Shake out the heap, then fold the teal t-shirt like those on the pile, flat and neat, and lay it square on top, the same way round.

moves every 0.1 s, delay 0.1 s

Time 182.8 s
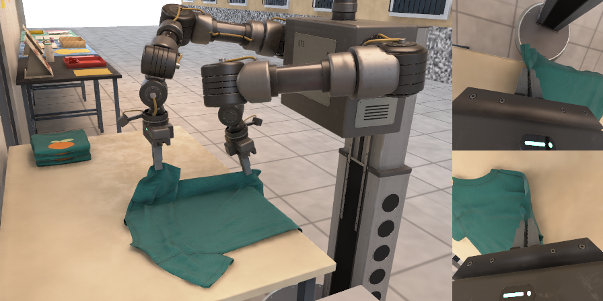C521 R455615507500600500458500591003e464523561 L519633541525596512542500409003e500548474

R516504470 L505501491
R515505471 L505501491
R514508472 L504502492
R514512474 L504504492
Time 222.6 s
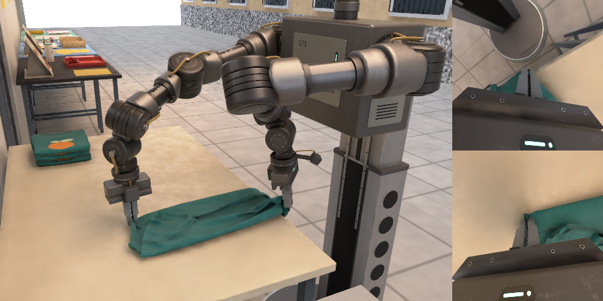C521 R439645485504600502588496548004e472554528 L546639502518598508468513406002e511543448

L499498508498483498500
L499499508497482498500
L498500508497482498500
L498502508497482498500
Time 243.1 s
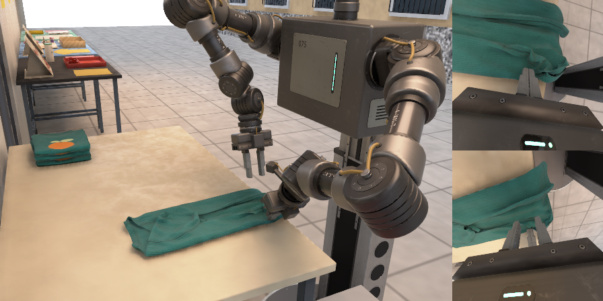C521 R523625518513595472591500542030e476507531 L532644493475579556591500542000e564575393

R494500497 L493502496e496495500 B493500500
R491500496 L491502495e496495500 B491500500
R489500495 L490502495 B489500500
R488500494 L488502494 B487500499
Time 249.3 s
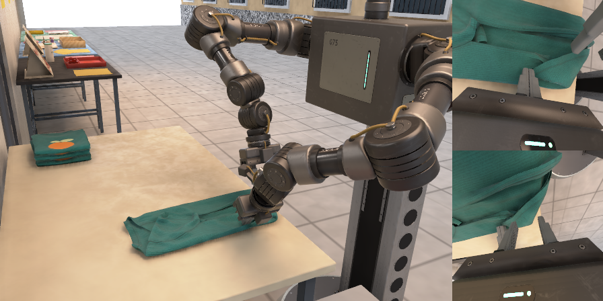C521 R529630505515593466591500542042e483525562 L515641485475579556591500541000e574561407

R494487512 L508481501
R495490512 L512484500
R496493512e493499519 L516489499
R494495512e493504520 L519491498
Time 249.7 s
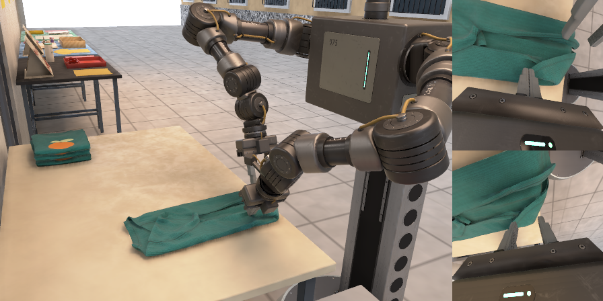C521 R527626510515593466591500542042e481523569 L520635485475579556591500541000e577558404

R494496513e494504519 L519491499
R494497514 L520491500
R495497513 L520492500
R495498512 L521496500
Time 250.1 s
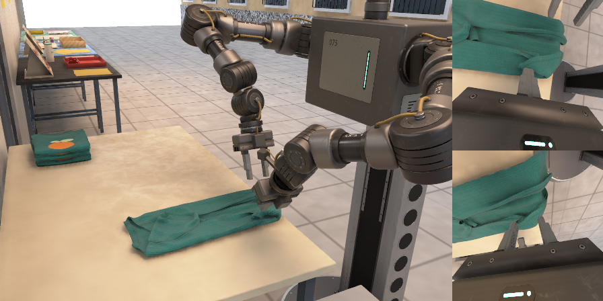C521 R524624516515593466591500542042e479524577 L528631485475579556591500541000e583556401

R496499510 L521501501
R496500510 L522504502
R496500509 L522503502
R495500509 L522503502
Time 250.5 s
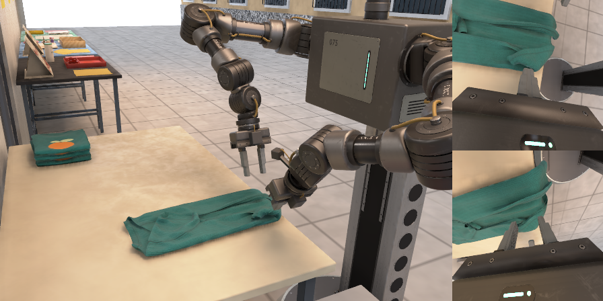C521 R523624520515593466591500542042e478524581 L537632486475579556591500541000e588557398

R496500509 L522504502e511501495
R496501509 L521507503e510504497
R496502509 L519509504
R496503509 L519511505
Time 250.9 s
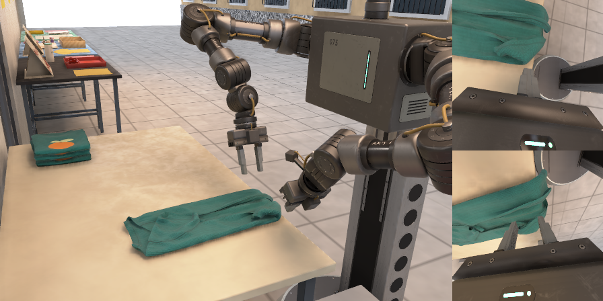C521 R521624523515593466591500542042e477524586 L545634487475579556591500541000e592559397

R497503508e498506511 L518510504
R498502505e498508510 L512506503
Re499503504
hold
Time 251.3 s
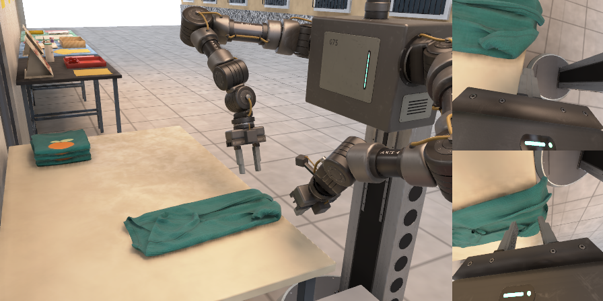C521 R520625526515593466591500542042e476526589 L550637488475579556591500541000e595562397

L500500499
hold
R500500501 L499499500498503501510
R499500503 L495496500494507502507
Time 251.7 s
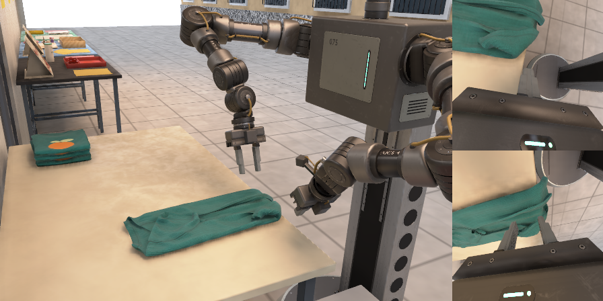C521 R520625525515593466591500542042e476526589 L550637488475579556592501540000e595562397

R498500505 L492494500491511502510
R497500506 L491493500490513502500
R497500505 L491493499490513503510
R498500504 L492493499490513503500
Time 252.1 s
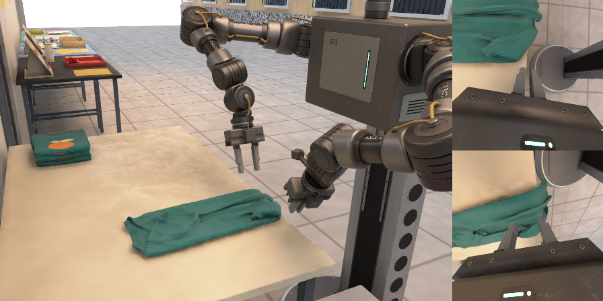C521 R519625528515593466591500542042e476526592 L546634488481585549597508524015e584556400

R499500504 L492493498490513503505
R498500505 L491493498489513503500
R497500506 L491493499489512503505
R498500505 L491493500490512503500
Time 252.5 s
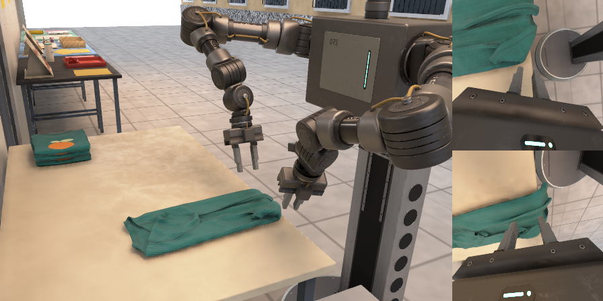C521 R518625529515593466591500542042e476526594 L543632487485591539599514504025e574549405

R498500505 L491493499490513503505e475479517
R498499504e499503510 L491492498490513503500
R498499505e499504511 L490494499490514502500
R498500506 L488499501491514500500
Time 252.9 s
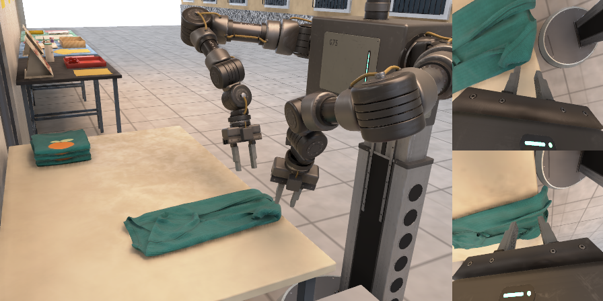C521 R517625531515593466591500542042e476527598 L539629487488595529597517484030e564541412

R498501506 L486503503492515500504
R498500505 L486503503492516500500
R498500505 L486503502492516499500
R498500505 L486503503493516499500
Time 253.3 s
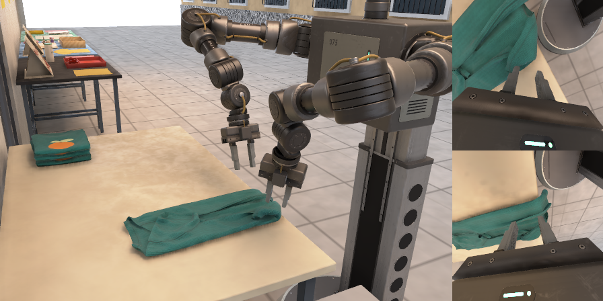C521 R516625533515593466591500542042e476527600 L534630488494598520591513461034e555538421

R498500506 L486503503493516500504
R497500506 L486503502492516500500
R497500506 L486503502492515499500
R498500506 L486503503492515499500
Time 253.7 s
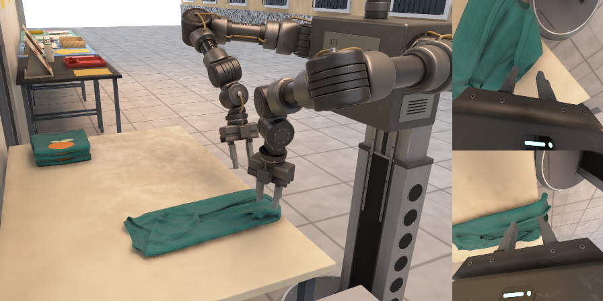C521 R515625536515593466591500542042e476528604 L528631489499599510580507441038e548536430

R498499506 L485503503493516500504
R497499505 L485503502493516500500
R498500504e500505510 L489502501494512500500
L494501501497506500500
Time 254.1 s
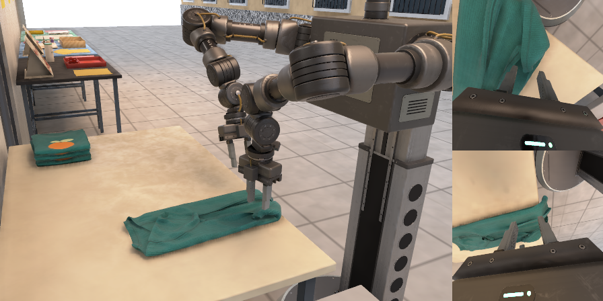C521 R514625538515593466591500542042e476528607 L522633489500600501566500425042e543534440

hold
hold
hold
hold
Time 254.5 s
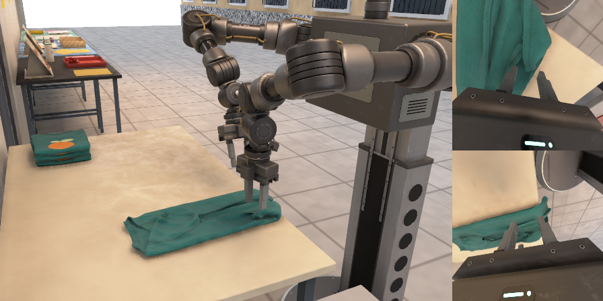C521 R514625538515593466591500542042e476529607 L522633489500600500565500424042e542534441

hold
L501500501
hold
hold
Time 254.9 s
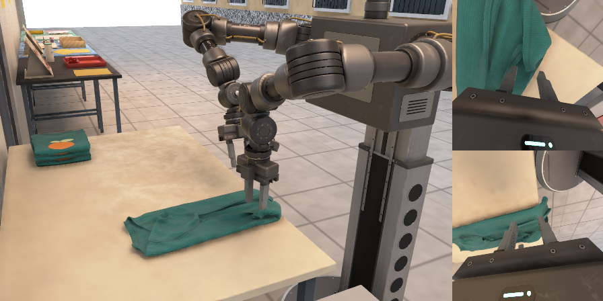C521 R514625538515593466591500542042e476529607 L522633490500600500565500424042e542534441

hold
L501504499
L502508498
L503510497
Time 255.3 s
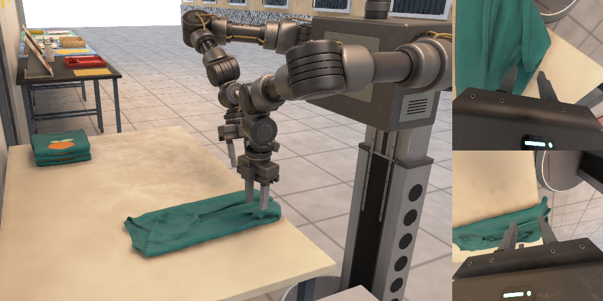C521 R514625538515593466591500542042e476529607 L522634489501600500565500424042e542535441

L503510496
L502511497
L501513499e499506502
L500514500e498506504
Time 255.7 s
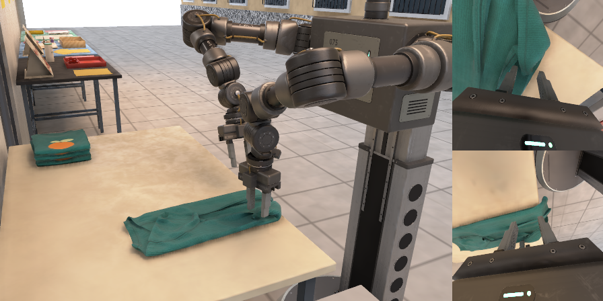C521 R514625538515593466591500542042e476529607 L523639488501600500565500424042e542538440

L500513500e498508504
Le499507502
L500503500
hold
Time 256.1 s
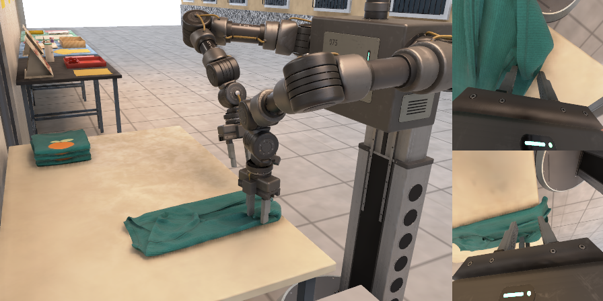C521 R514625538515593466591500542042e476529607 L523643488500600500565500424042e542540441

L500500500500500500460
L500500500499500500460
L500500500499500500460
L501500500500500500466
hold
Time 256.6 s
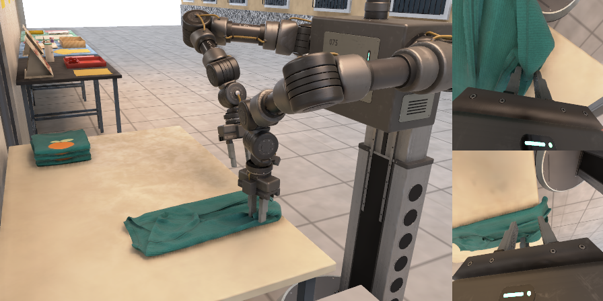C521 R514625538515593466591500542042e476529607 L523643488500600499565499424012e542540441

hold
L500500500
hold
hold
hold
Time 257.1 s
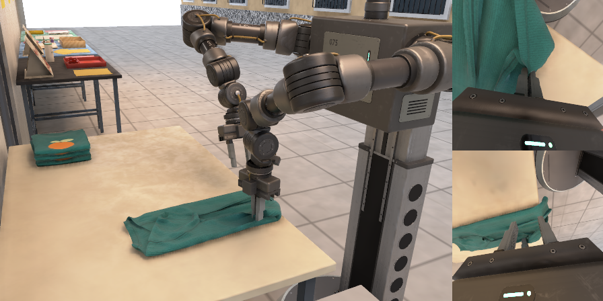C521 R514625538515593466591500542042e476529607 L523643488500600500565499424003e542540441

L502493500
L504487500
L505484500
L505485501
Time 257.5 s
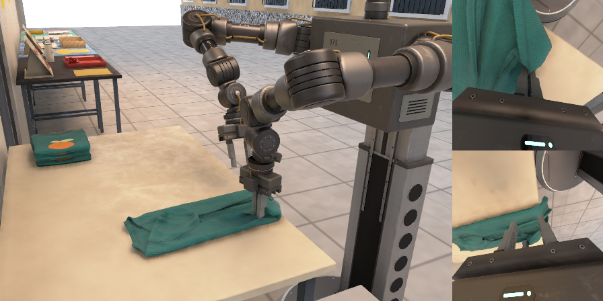C521 R514625538515593466591500542042e476529607 L524639488500600500565500424003e542537440

L504490500
hold
hold
hold
hold
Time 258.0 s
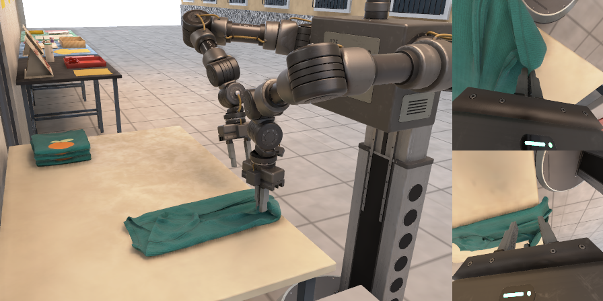C521 R514625538515593466591500542042e476529607 L525636488500600500565499424003e543535440

L506497500500507500500
L513493499500513500500
L517491498500516500500
L518492499500516500500
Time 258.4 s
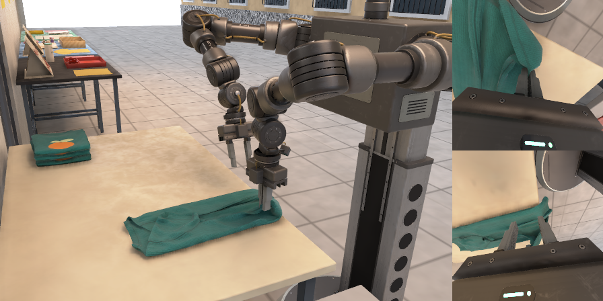C521 R514625538515593466591500542042e476529607 L529634488500600500554500416003e543533438

L518492499500517500500
L517492499500517500500
L517496500500518500500
L517500501500519499500
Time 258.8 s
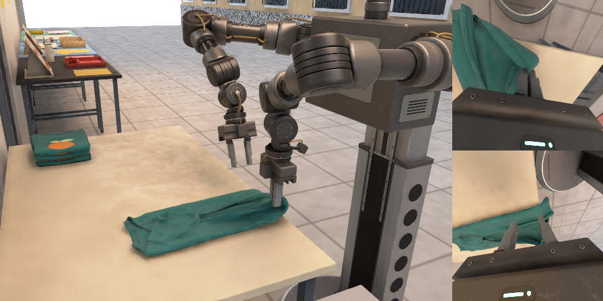C521 R514625538515593466591500542042e476529607 L536631488500600499532500405003e544531437

L518502501500520499500
L517503501500520500500
L518503502500520500500
L517503502500520500500e498500504
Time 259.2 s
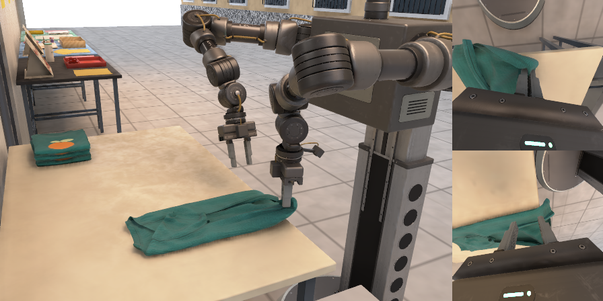C521 R514625538515593466591500542042e476529607 L543632488500600499504499400003e544532437

L514503503500519500500
L511505504500518500500
L510506506500518499500
L510507505500519500500
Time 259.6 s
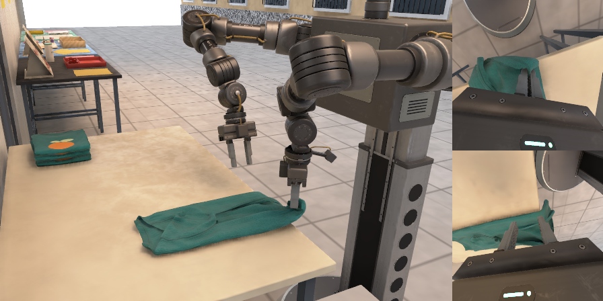C521 R514625538515593466591500542042e476529607 L548634490500600499478499402003e543533439

L509506505500518500500
L509506505500517500500
L506504503500511500500
hold
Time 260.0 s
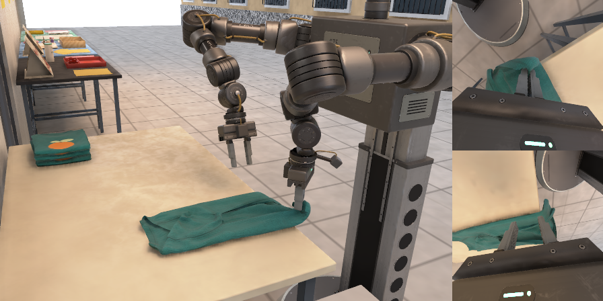C521 R514625538515593466591500542042e476529607 L551636492500600499457499410003e542536441

hold
hold
hold
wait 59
R493503489500500500497
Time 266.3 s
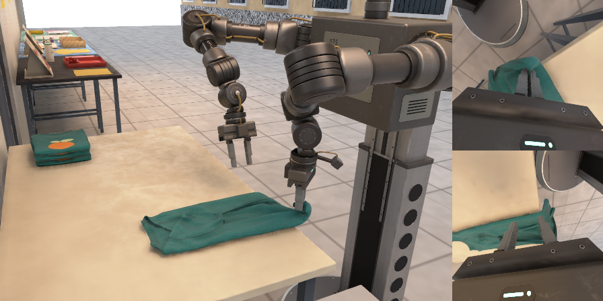C521 R514625538515593466591500542042e476529607 L551637492500600499457499410003e542536441

R486506478500500500494
R482507471
R482507471500500500493
R483507472
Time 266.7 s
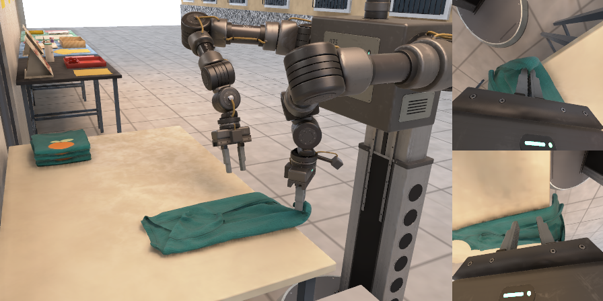C521 R508628528515593467591500542033e475531600 L551637492500600499457499410003e542536441

R483507473500500500497e500503477
R482507472e501503475
R482508472e501504477
R483513474
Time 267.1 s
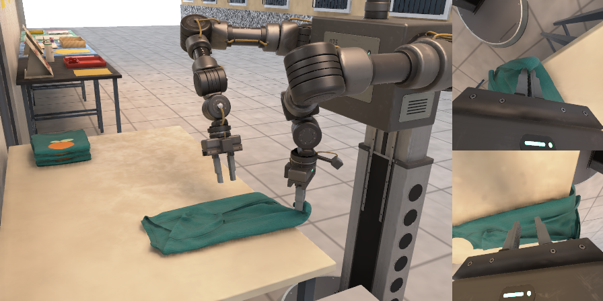C521 R501631517516593467591500542030e476533590 L552637492500600499457499410003e542536441

R483518476
R483521478
R484521479
R490521486
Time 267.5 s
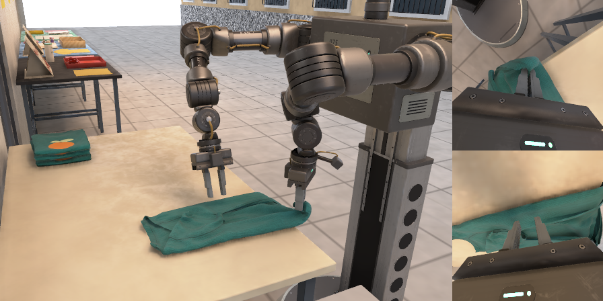C521 R494639507516593467591500542030e477539582 L551636492500600499457499410003e542536441

R497520494
R500512500
hold
hold
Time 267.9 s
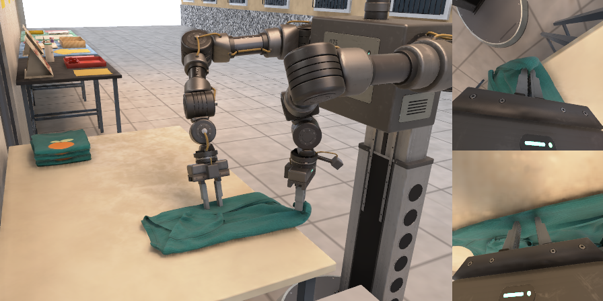C521 R493644506516593467591500542030e477543580 L551636492500600499457499410003e542536441

hold
R500501500
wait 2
L499501505500507500500
L498502509500514500500
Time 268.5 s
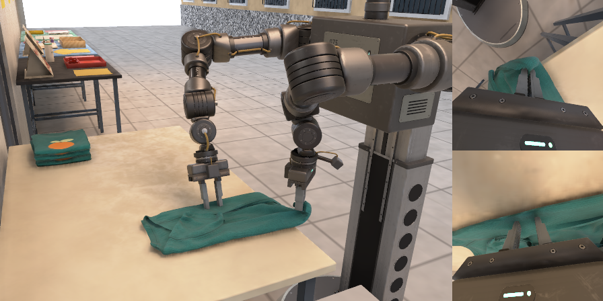C521 R493644506515593466591500542030e477543580 L552637492500600499457499410003e542536442

L497502511500518500500
L496502511500518500500
L497505511500519500500
L497508512500519500500e494505513
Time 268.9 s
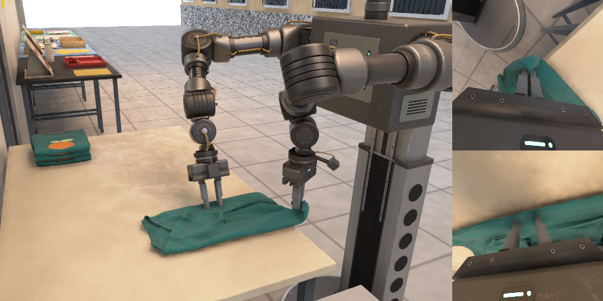C521 R493644506515593466591500542030e477543580 L550638496500600499436499423003e540537446

L497510512500520500500e494506513
L497509511500518500537e495506511
L498506508500512500500
hold
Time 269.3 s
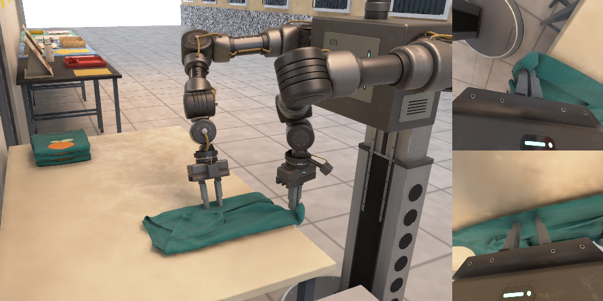C521 R493644506515593466591500542030e477544580 L549641501500600499419499442015e538540451

hold
hold
hold
hold
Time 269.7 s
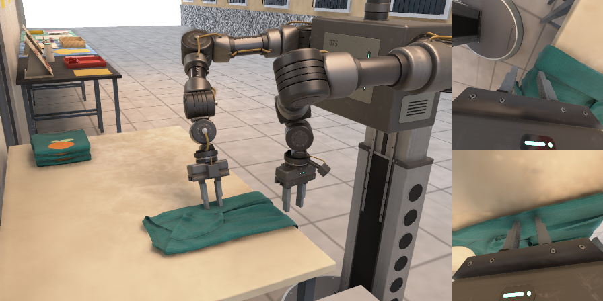C521 R493644506515593467591500542030e477544580 L549641501500600499418499443040e538540451

hold
L501491495501498500500
L502481491500495500503
L503475488500493500500
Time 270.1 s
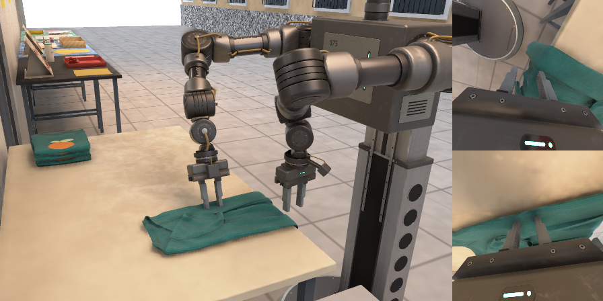C521 R493644506516593466591500542030e477544580 L549639500500600500419500442040e539537449

L503476489500493500500
L503476489500494500500
L502478489500494500500
L502485493
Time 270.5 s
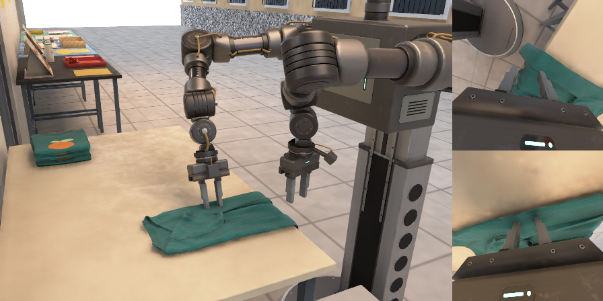C521 R493644506515593466591500542030e477544580 L550629496499600500424499435043e541528444

L501494497
hold
hold
hold
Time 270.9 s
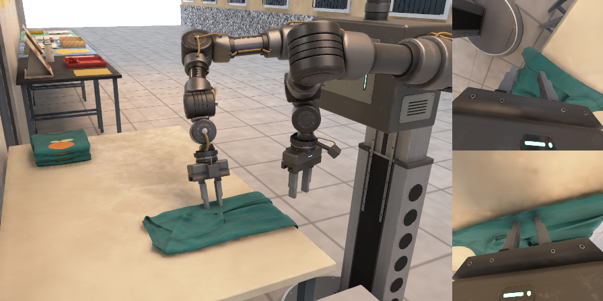C521 R493644506515593467591500542030e477544580 L551627494499600500426499433043e542526443

hold
hold
hold
hold
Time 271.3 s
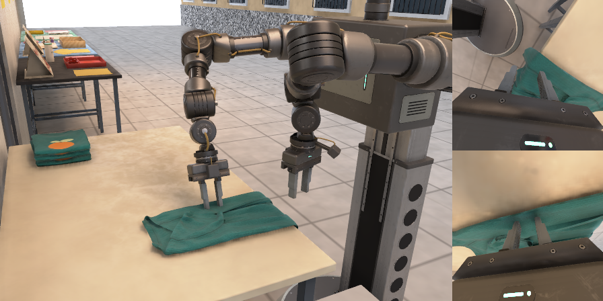C521 R493644506515593467591500542030e477544580 L551627494499600500426499433043e542526443

hold
hold
hold
hold
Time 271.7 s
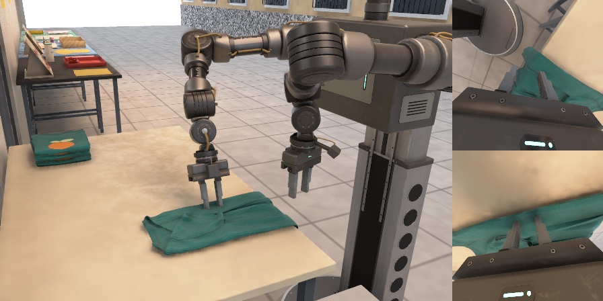C521 R493644506515593467591500542030e477544580 L551627494499600500426499433043e542526443

hold
hold
hold
hold
